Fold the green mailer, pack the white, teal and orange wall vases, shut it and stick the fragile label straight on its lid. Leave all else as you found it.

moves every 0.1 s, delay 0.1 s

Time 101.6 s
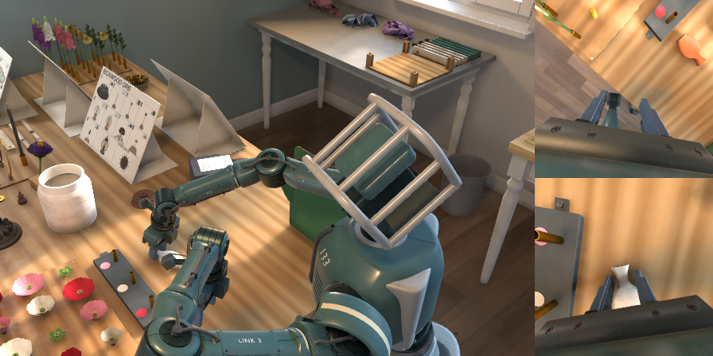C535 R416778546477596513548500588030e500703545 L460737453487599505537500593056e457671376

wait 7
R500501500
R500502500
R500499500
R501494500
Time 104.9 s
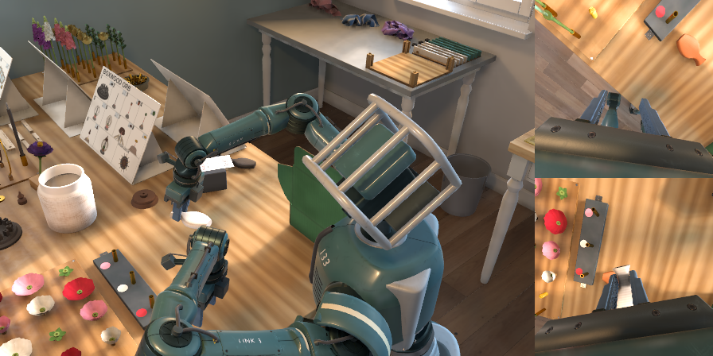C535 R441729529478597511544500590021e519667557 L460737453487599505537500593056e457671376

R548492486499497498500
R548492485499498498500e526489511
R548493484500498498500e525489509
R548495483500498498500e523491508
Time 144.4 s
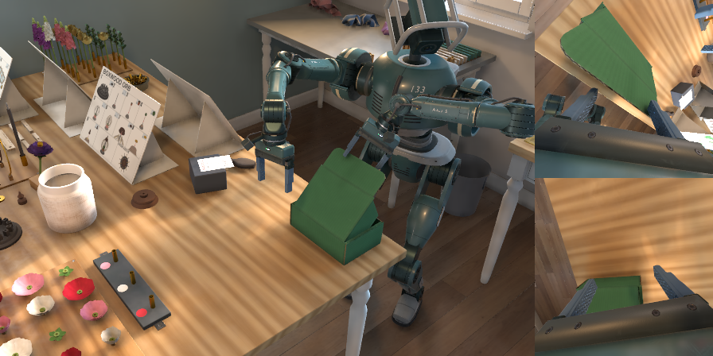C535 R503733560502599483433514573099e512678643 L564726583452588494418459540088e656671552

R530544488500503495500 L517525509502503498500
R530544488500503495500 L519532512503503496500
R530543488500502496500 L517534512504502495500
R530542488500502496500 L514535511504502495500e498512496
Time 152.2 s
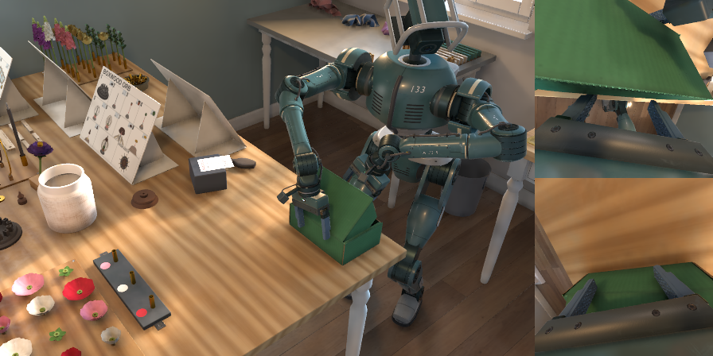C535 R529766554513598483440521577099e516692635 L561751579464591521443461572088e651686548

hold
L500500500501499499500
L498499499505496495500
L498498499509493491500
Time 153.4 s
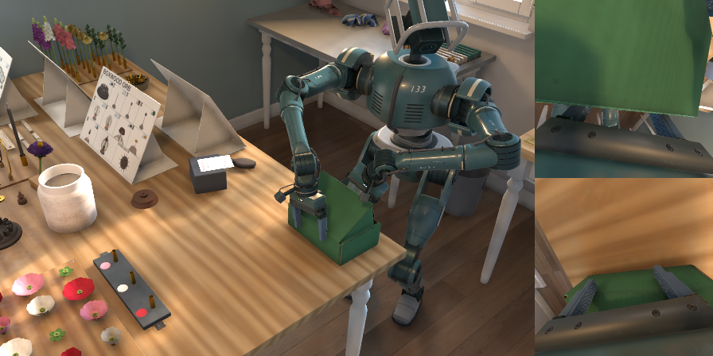C535 R527766553510598482441520578099e516692635 L562758583472586542426453547088e649692547

L496509495505502498500
hold
hold
L497508496500497499500
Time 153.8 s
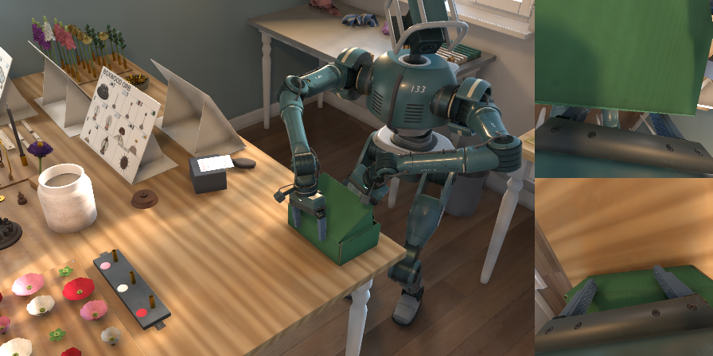C535 R526766553510598482442520579099e516692635 L562758583470586541427451548088e650694547

L497507498495492501500
L498503499492489501500
L500501500490489501500
L501500501489490502500
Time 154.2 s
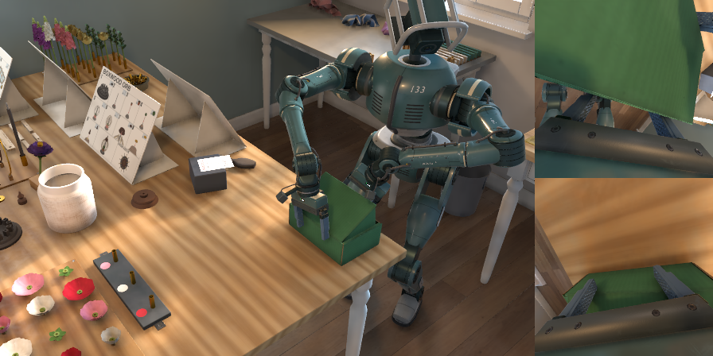C535 R529766554512598483440521577099e516692635 L561759583461589523422455543088e651687548

L501501502489491503500e492478506
L501501502489491504500
L501502502490491504500
L501503501493494503500
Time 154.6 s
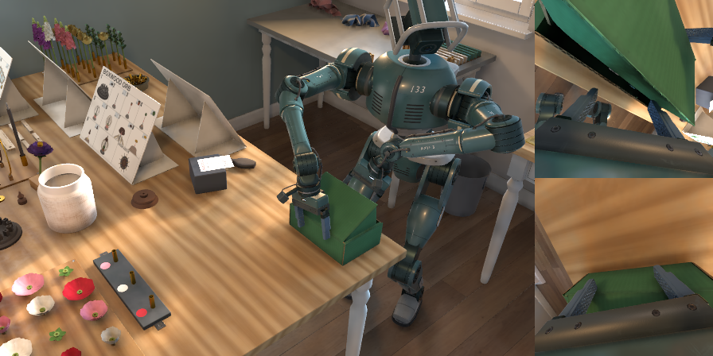C535 R529766554513598483440521577099e516692635 L562759584455589505420457541088e649680550

L501506501
L501508501
L501507500
L501505500
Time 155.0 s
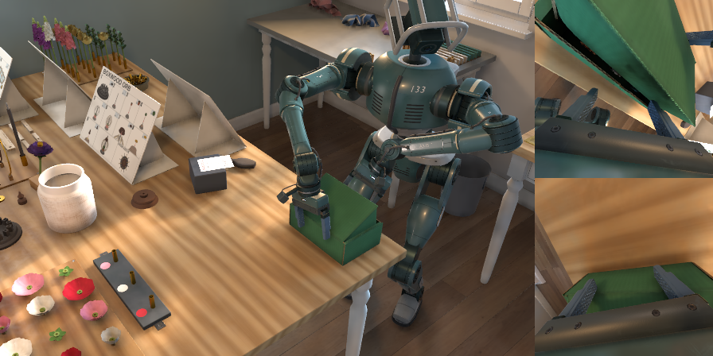C535 R529766554513598483440521577099e516692635 L562761584453588500419456540088e647680550

Le498498501
hold
hold
L504498502501503498500
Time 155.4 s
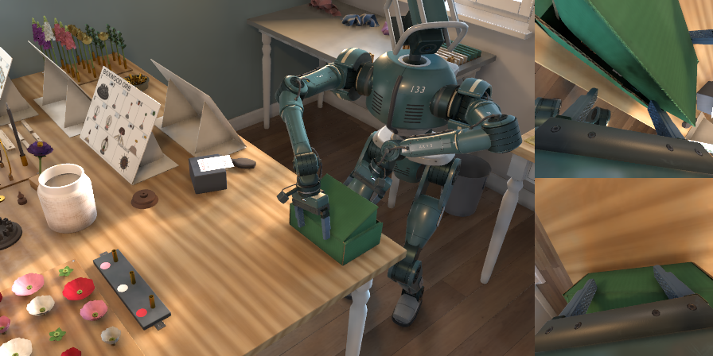C535 R529766554513598483440521577099e516692635 L563762584453588500419457540088e647680550

L509496503501507495500
L511495500503510492500
L510495496505511491500
L510494496507512491500
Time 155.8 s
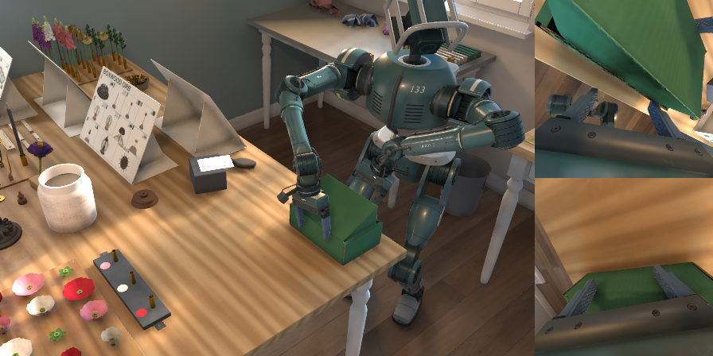C535 R529766554513598483440521577099e516692635 L566760584461592508421462548088e648677551

L508494496507513490500
L505495496507513490500
L502497496508513491500
L501497496509513491500
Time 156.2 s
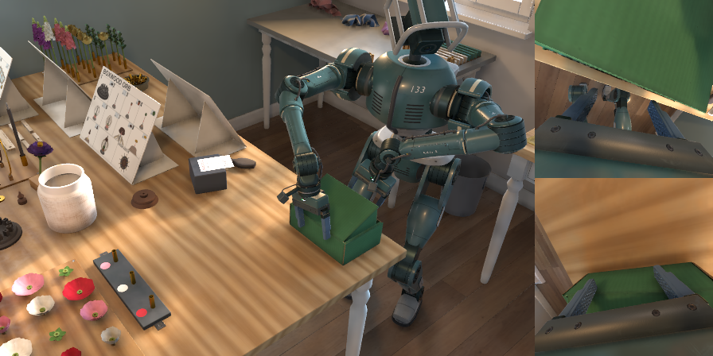C535 R529766554513598483440521577099e516692635 L569758583477594524426467558088e650680550

L501499496508512491500
L502509498506510493500
L504520500504508496500e489513499
L506522501502506497500e494511499
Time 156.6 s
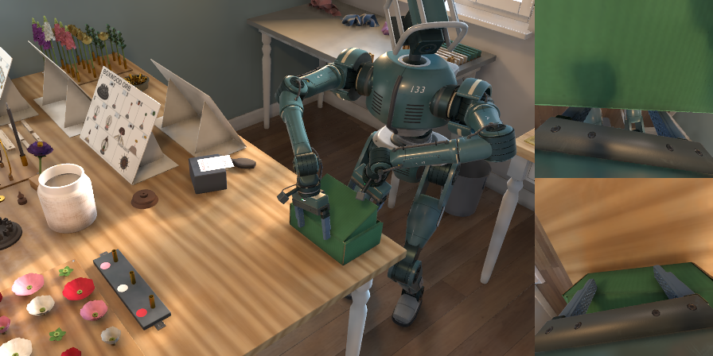C535 R529766554513598483440521577099e516692635 L570760582493593537432468567088e645686549

L507520500501506497500e493508500
L508520500500506497500e494508500
L508520499498507497500
L508520497494506496500
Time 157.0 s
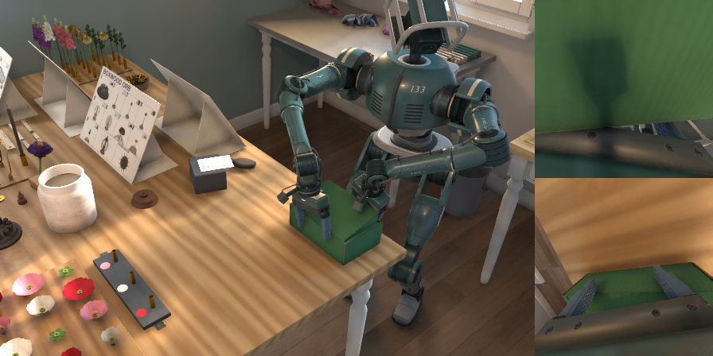C535 R529766554513598483440521577099e516692635 L573769582501593538438471572088e642690549

L507518495491505494500
L506514494491503493500
L504509495492501494500
L502505497495500496500
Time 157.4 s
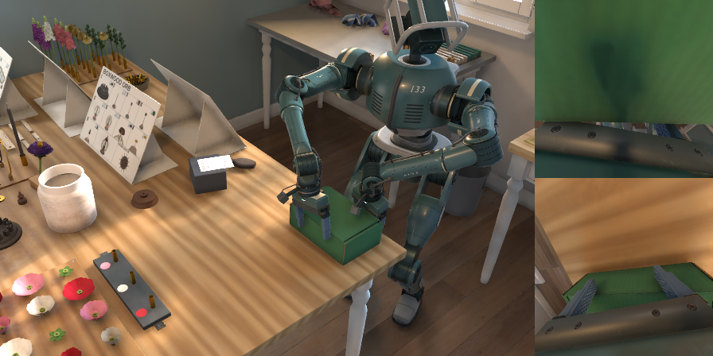C535 R529766554513598483440521577099e516692635 L576776580510596526440485579088e637691550

L501502499498500497500
L501501500
hold
hold
R495494496500500500460 L502493502498500503460
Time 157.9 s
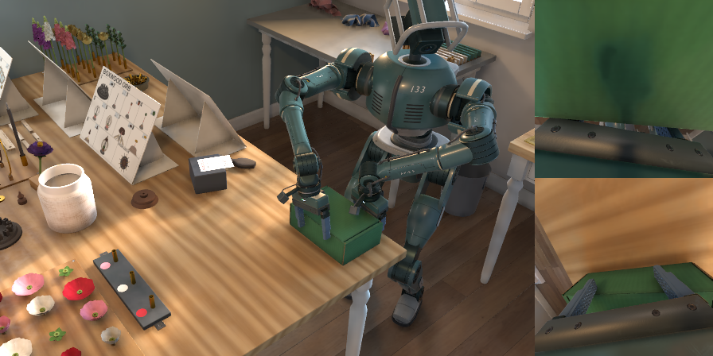C535 R529766554513598483440521577099e516692635 L576776579513597522439490579088e635690551

R491485493500500500460 L503484503495500506460
R491469494500501500460 L503476500490499507460
R491458498498502499460 L503470496487499507460e511466506
R484463505494505497460 L505461491487499505468
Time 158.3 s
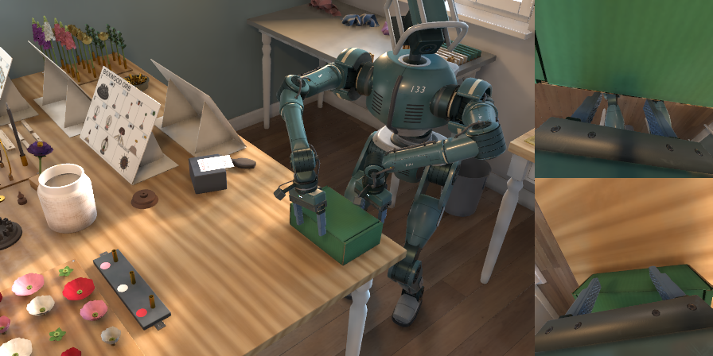C535 R527759552513598484440521577081e517690635 L577770579506599514440492579068e639684551

R475477512491509494462 L506455488490499503500
R472488515489511493500 L506455482495499502500
R471493516489511493500e472496538 L505459475498496502500
R472495516489511492500 L499477464497491503500e517492502
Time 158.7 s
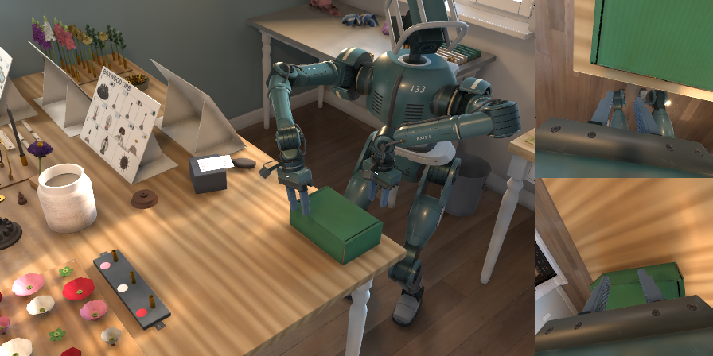C535 R517747557517594470451534580045e507684647 L580752574500600499439500579036e647670553

R471495516488512492500 L492496456495487504500e507499500
R471495516488512493500 L483504456494484505500e496503499
R472495516489511493500 L478502461494485505500e489504499
R472496515489511493500 L485500478496491504500e491501500
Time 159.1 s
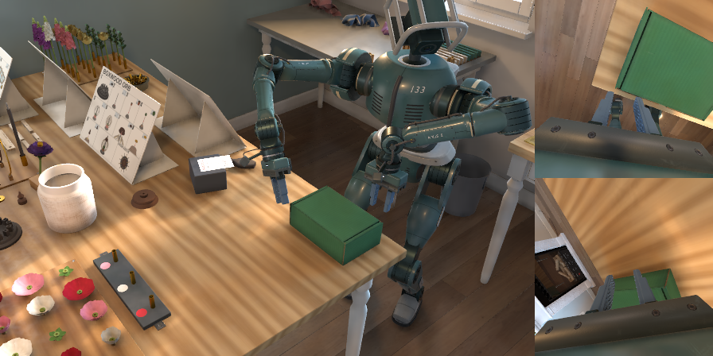C535 R505745564520585450470553579034e497685665 L576747557494600493425500567036e651669553

R471496516488512492500 L494501492
R472495516488512492500
R472495516489511493500
R471495516489511493500
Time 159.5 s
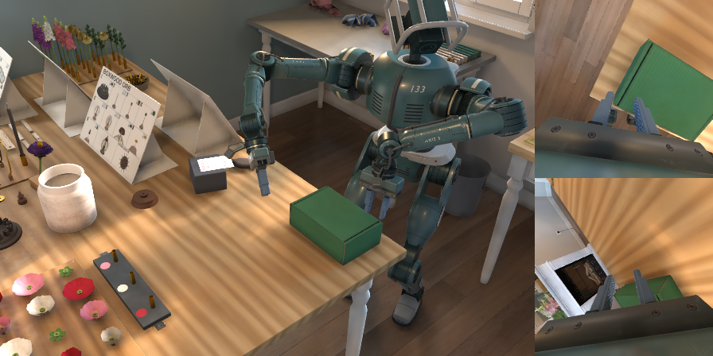C535 R493743571518572433490569572034e491690681 L572747551491599489420500560036e649670553

R472495516488511493500
R471495516488511493500
R472495515489511493500
R471495516489512492500
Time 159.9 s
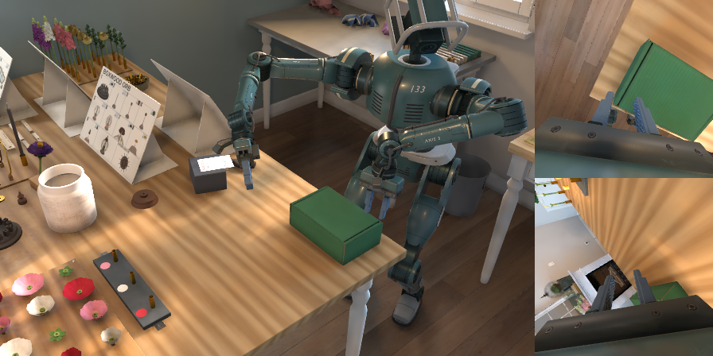C535 R481741578513558419509580559034e490696694 L572747551491599489420500560036e649670553

R471495516488512492500
R472496516488511493500
R474496515489511494500
R483497509493507496500
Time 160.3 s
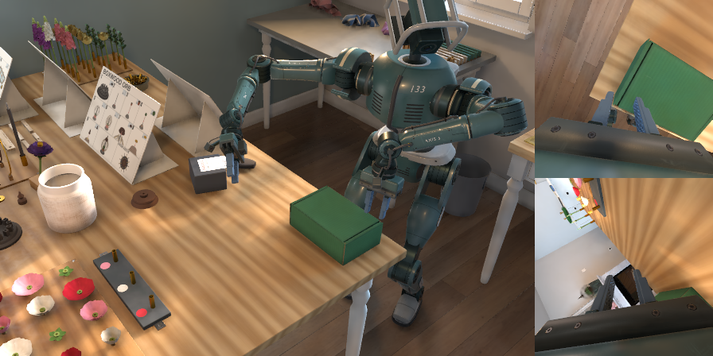C535 R468739585503542409527587541034e490703705 L572747551491599489420500560036e649670553

hold
hold
hold
hold
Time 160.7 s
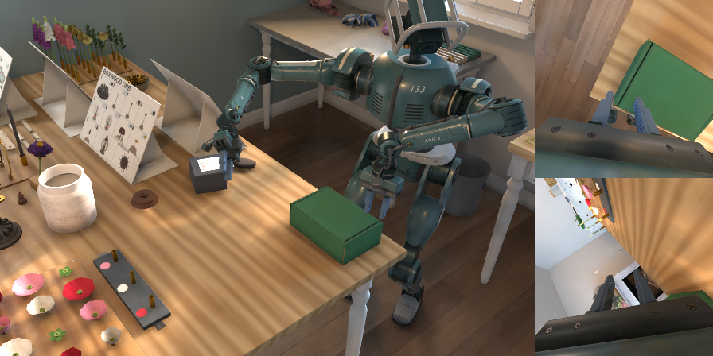C535 R464738587499536407533588533034e491706708 L572747551491599489420500560036e649670553

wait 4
B500501498
B500505492
B499511482
R501500500 B498517473
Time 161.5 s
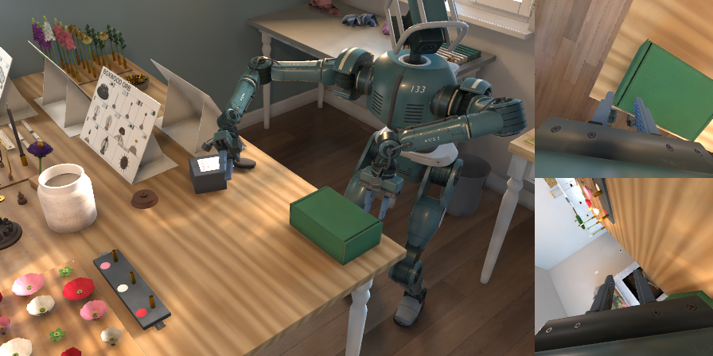C535 R464738588498536407533588533034e492706708 L572747551491599489421500561036e648670553

B498522465
B499526458
B499530451
B498533446
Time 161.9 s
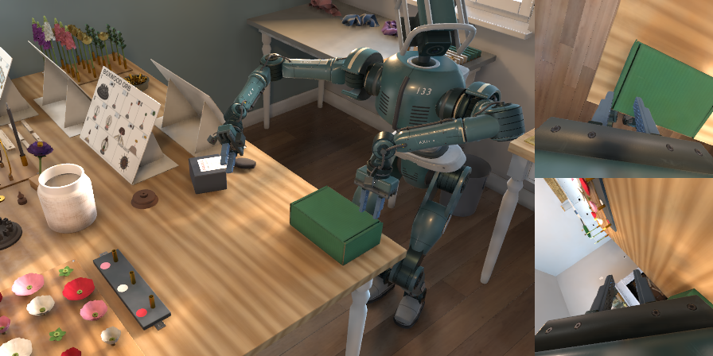C535 R464738600488536407536588530034e504706716 L568747552490599490428500569036e644670545

B498535444
B498535442
B499536440
B499535442
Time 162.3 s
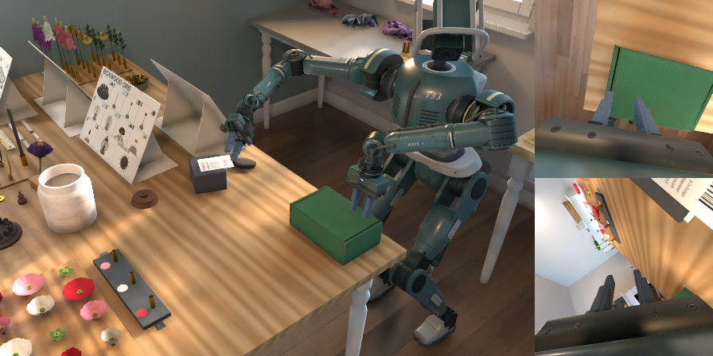C535 R467738618473536411541588523034e526706726 L561747553489599492440500580036e635670534

B498534445
B498531449
B499527455
B499523462
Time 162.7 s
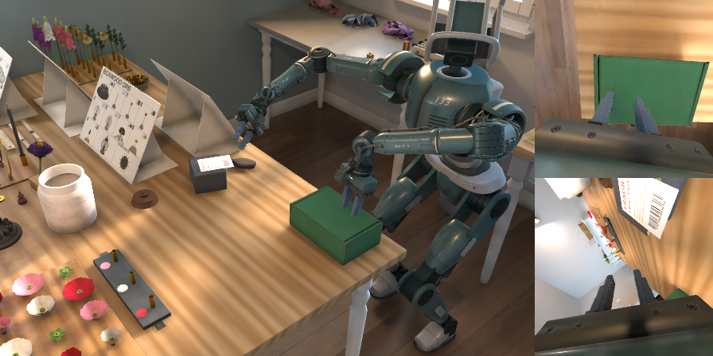C535 R473738636458536416544588516034e549706733 L554747556487599494455500589036e624670525

B499519470
B499513479
B499507488
hold
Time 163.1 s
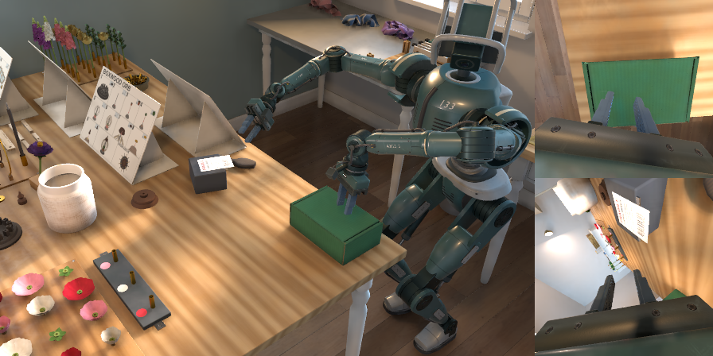C535 R477738645450536421545588512034e562706734 L551747558487599495463500593036e617670520

hold
hold
hold
hold
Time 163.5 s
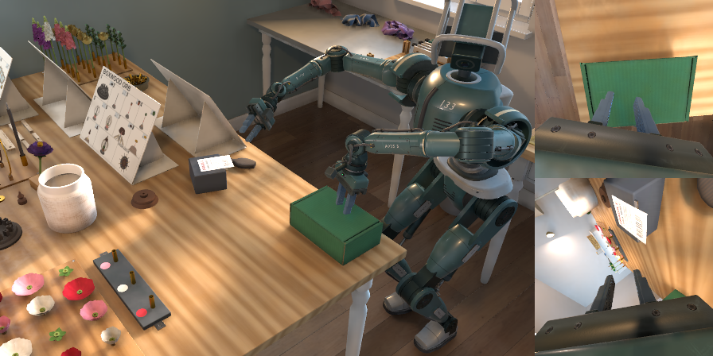C535 R478738646450536421545588511034e563706734 L550747558487599495464500593036e617670520

R497521499 L496489488498498502500
R495539498 L493478477495496504500
R497531498 L491474474494496504500
R499510499 L493477477495497504500
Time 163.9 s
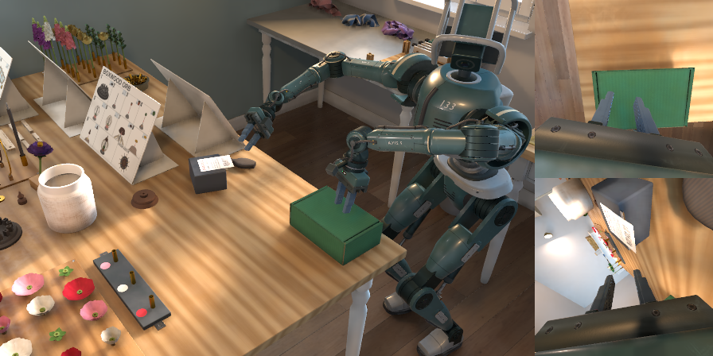C535 R476748645450536421545588512034e563711733 L548741552483598490460503592036e619668519

L495484484497498503500
L498493493
L499498498
hold
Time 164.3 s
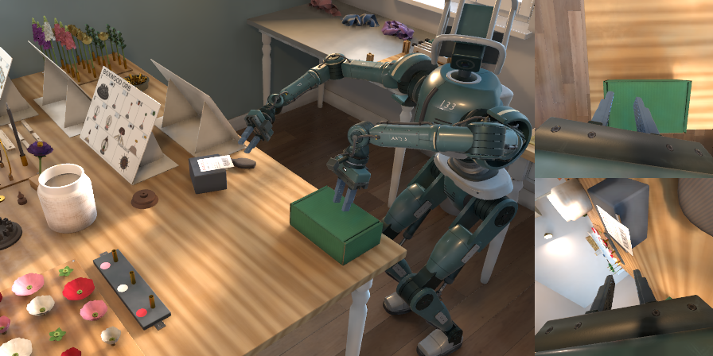C535 R476749645450536421545588511034e562712732 L547735547481597486458505591036e622666519

hold
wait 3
L500501501
hold
hold
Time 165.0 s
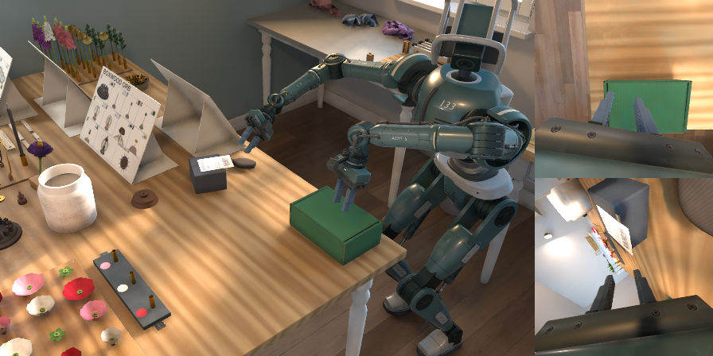C535 R476749645450536421545588512034e562712732 L547735547481597486458505591036e622666519

hold
R488518499499499504500
R476534498498498509500
R476533497497499508500
R481519497498500506500
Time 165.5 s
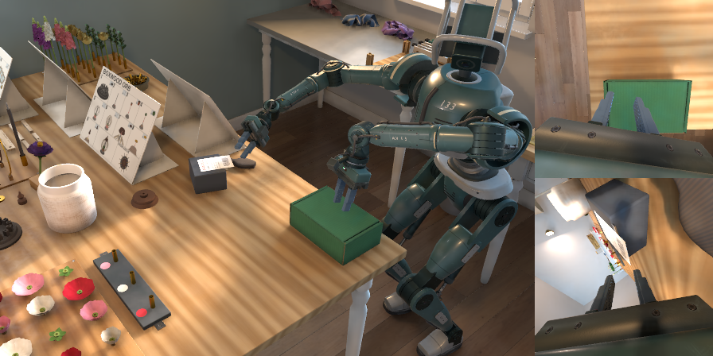C535 R471756645449532420539591511034e561721727 L547736547481597486458505591036e622666519

R485507496499500504500 L501499500
R488504497499500503500e497513486
R493502498e500509492
hold
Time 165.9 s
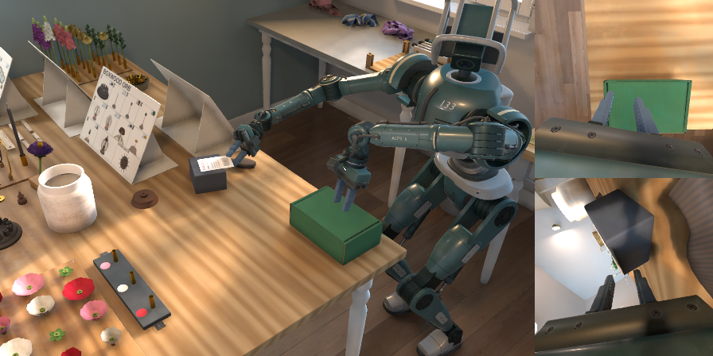C535 R464761643448526419533594509034e559730719 L547735547481597486458505591036e622666519

hold
hold
R499500500500500500466
hold
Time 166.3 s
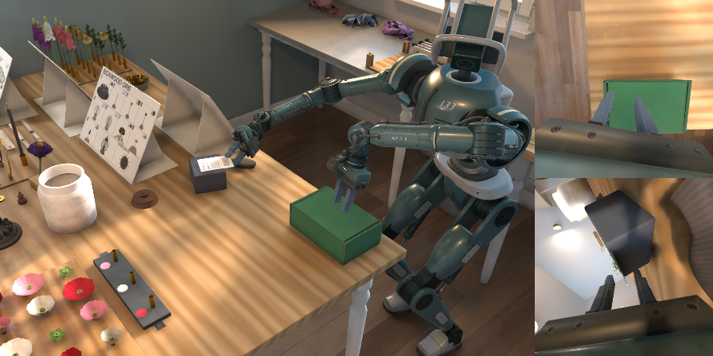C535 R464762643448526419533594509033e559731719 L547735547481597486458505591036e622666519

R499499499
R498500499
R498500499
R498502499
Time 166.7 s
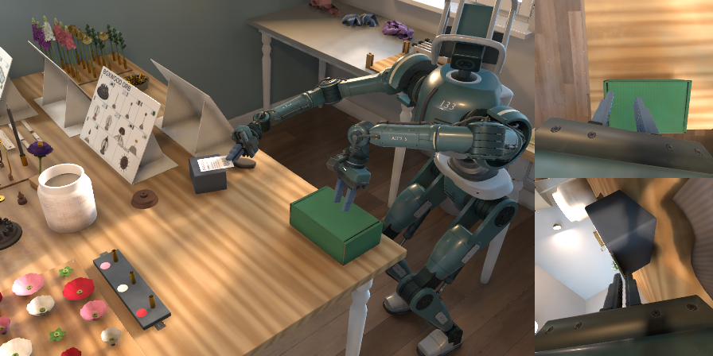C535 R464761643448526419532594509006e559731718 L547735547481597486458505591036e622666519

R498510499501500498500
R498509499
R498504499
R498498499
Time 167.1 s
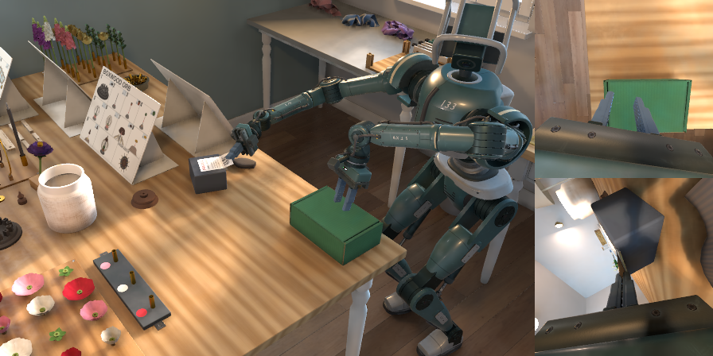C535 R463759643448524418531595509000e559731718 L547735547480597486458505591036e622666519

R499487499500500500500
R502476499499500503500
R507473501498500504500
R511475504498500504500
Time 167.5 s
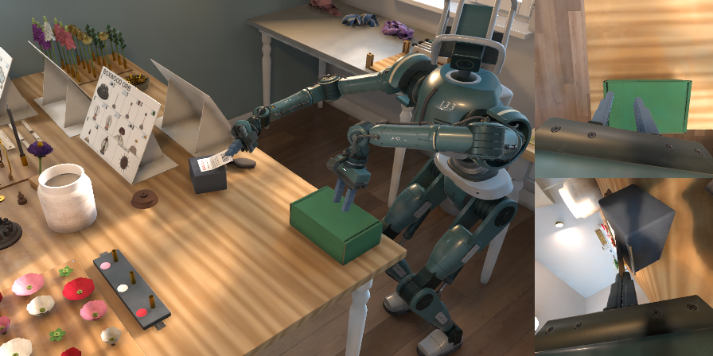C535 R464752642447523418529595508000e559727722 L547735547481597486458505591036e622666519

R512478504499500503500
R511481503499500503500
R508486502499500503500
R504493501
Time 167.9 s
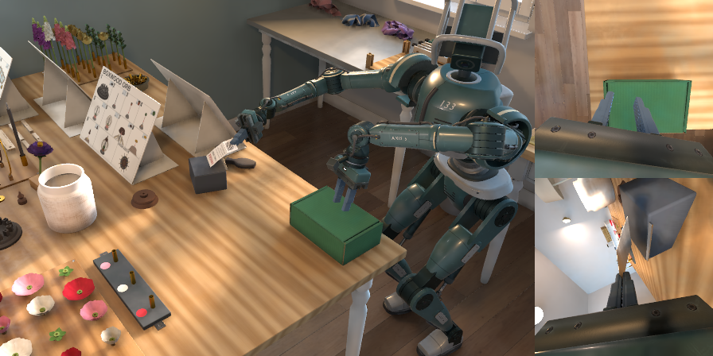C535 R468744644446520418525597507000e562725727 L547735547481597486458505591036e622666519

Re501503500
hold
hold
R500500501
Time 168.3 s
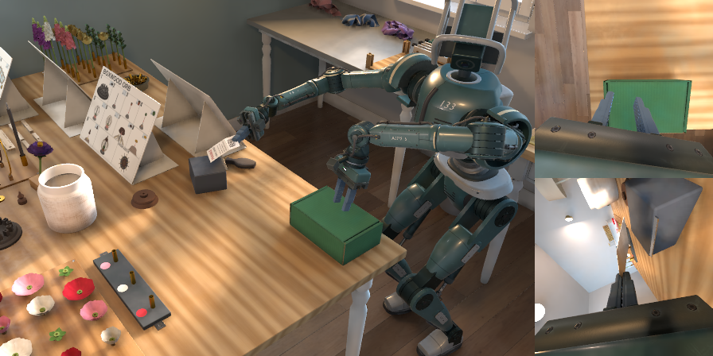C535 R469742644446519418523597507000e563725728 L547735547481597486458505591036e622666519

R503499498500499500500
R517493485500495501500
R533487472500490501500
R541485466499488501500
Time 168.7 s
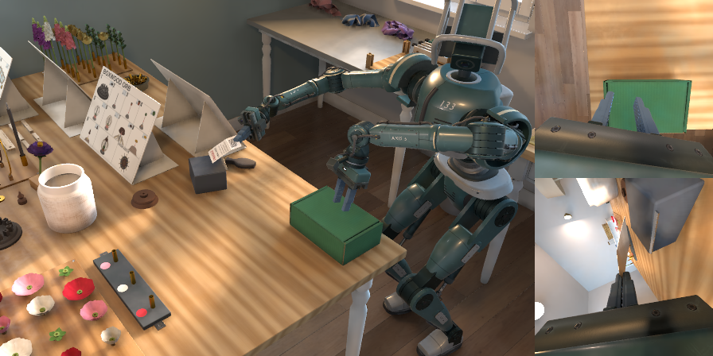C535 R472741642448518416523597507000e563725728 L547735547481597486458505591036e622666519

R542484464499488501500
R541485465500488501500
R542484465500488501500
R541487465499490501500
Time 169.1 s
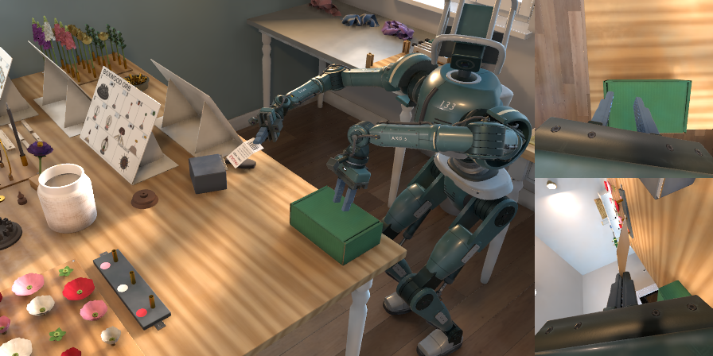C535 R492734624465517408519598511000e562721729 L547735547481597486458505591036e622666519

R540489464499492501500e492490494
R539490463500494500500
R538492463500495500500
R539495462500496500500 L500500500
